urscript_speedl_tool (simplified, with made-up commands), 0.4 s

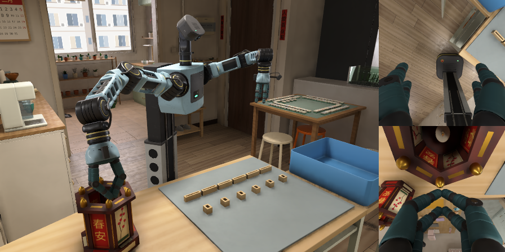R -214 394 639, 20 93 -32, 85 0 52, 0, tips 18 -7 131, 19 6 130, -19 6 131, -19 -6 131. L 378 328 1442, 0 100 0, -37 0 -93, 112, tips 19 66 131, 19 -66 131, -19 -66 131, -19 66 131. Base. Camera 620, 0 32 95, 100 1 0

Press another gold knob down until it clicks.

right: speedl(in_tool([0.007, -0.001, 0.024, 0.01, 0.00, 0.01]), a=5)
right: rq_move(255)
right: set_thumb([0.000, 0.000, 0.000])
right: set_index([0.000, 0.000, 0.000])
right: set_middle([0.000, 0.000, 0.000])
right: set_ring([0.000, 0.000, 0.000])
left: speedl(in_tool([0.000, 0.000, 0.000, 0.00, 0.00, 0.00]), a=5)
left: rq_move(0)
left: set_thumb([0.000, 0.000, 0.000])
left: set_index([0.000, 0.000, 0.000])
left: set_middle([0.000, 0.000, 0.000])
left: set_ring([0.000, 0.000, 0.000])
set_base([0.000, 0.000, 0.000])
